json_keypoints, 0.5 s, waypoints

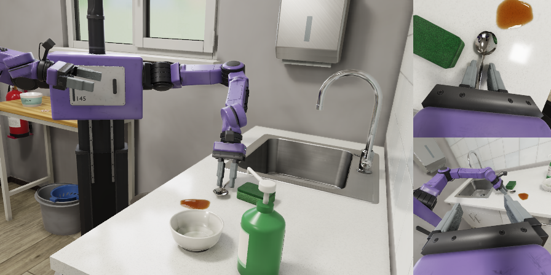R 353 -1 1203, 15 97 -19, 97 -18 -17, 94. L 557 379 928, 41 -20 -89, -55 -83 -7, 27. Camera 1435 57 1348, -92 27 -29, 26 96 5
{"right": {"points": [335.2, -117.7, 1225.2, 298.3, 9.3, 1212.7, 408.6, -11.7, 1193.0]}, "left": {"points": [507.7, 403.0, 1035.1, 544.1, 360.0, 926.5, 570.1, 399.0, 930.0]}}

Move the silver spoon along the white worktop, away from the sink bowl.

{"right": {"points": [334.6, -117.8, 1225.7, 297.7, 9.2, 1213.1, 408.0, -11.8, 1193.5]}, "left": {"points": [507.4, 402.6, 1035.0, 551.6, 371.1, 927.5, 562.6, 387.7, 929.0]}}
